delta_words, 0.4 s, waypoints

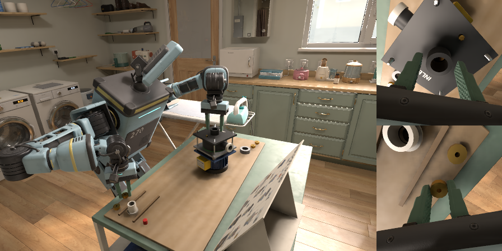R -276 591 731, 0 100 -1, -96 0 -27, 25. L 98 418 943, 0 100 0, -92 0 39, 51. Base. Camera 633, -2 39 92, 100 5 0

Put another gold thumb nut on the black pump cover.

R right 45 up 58 away 32 ccw 18 close 14 L right 38 up 30 away 28 ccw 27 close 3 B500501500
